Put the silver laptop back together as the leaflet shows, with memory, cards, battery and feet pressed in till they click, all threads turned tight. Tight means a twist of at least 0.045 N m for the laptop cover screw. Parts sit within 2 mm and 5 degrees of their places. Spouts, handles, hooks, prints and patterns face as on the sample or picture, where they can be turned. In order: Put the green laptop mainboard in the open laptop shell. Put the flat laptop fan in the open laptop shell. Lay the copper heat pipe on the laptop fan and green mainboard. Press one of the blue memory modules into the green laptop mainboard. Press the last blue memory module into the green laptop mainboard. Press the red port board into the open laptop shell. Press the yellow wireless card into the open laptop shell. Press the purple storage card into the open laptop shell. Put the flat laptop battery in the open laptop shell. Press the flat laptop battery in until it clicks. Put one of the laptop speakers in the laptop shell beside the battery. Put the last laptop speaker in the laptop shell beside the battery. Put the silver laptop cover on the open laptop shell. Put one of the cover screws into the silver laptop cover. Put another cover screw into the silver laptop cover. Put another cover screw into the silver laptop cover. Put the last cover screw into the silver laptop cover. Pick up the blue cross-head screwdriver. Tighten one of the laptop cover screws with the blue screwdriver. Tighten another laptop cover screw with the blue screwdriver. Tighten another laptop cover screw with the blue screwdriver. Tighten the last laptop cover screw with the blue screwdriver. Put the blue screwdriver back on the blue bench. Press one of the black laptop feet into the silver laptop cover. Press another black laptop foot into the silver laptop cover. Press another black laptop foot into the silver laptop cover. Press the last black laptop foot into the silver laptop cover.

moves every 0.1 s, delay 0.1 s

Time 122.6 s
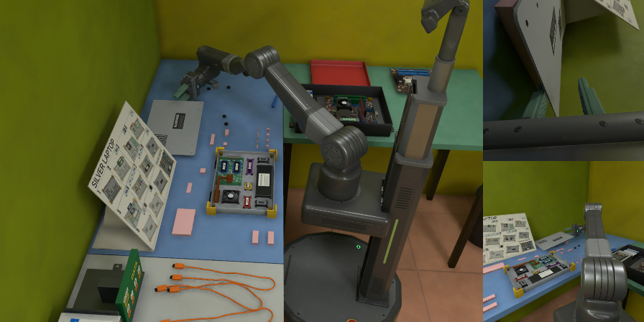C540 R434771661445518419499402479031e520717643

R501499500
hold
hold
hold
hold
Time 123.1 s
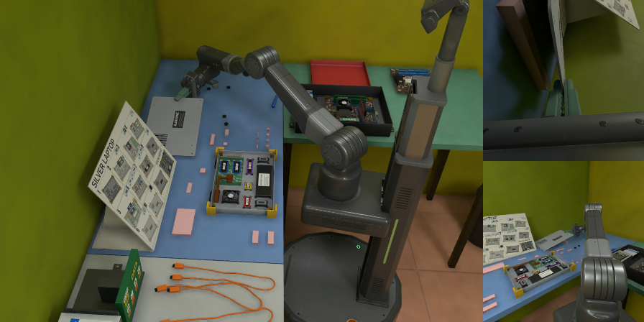C540 R434771661445519419499402479002e520717643

hold
R501489499
R502479499
R508470498
R516468497
R533476495
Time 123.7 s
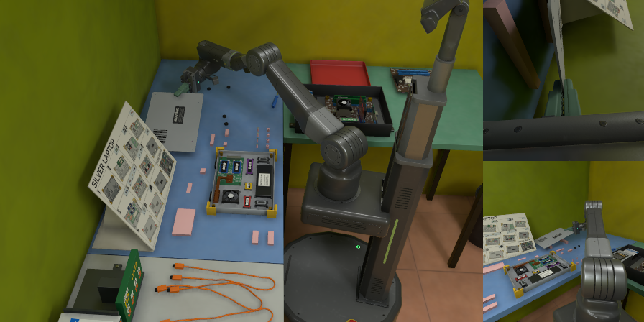C540 R436764661445519419498402478002e521712642

R548488492
R555496491
R556498490
R554498486
R552497479
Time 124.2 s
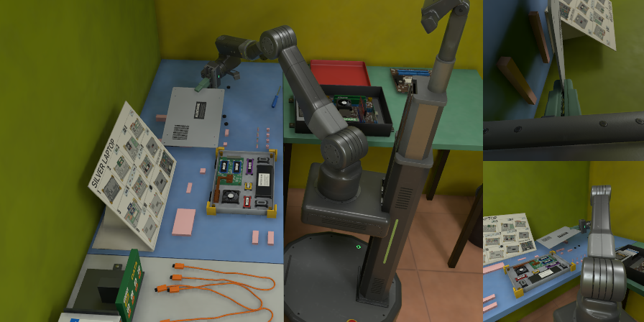C540 R459758658444519419499402478002e534694639

R547498469
R541498461499499500500
R534498454
R529498451
R524499448
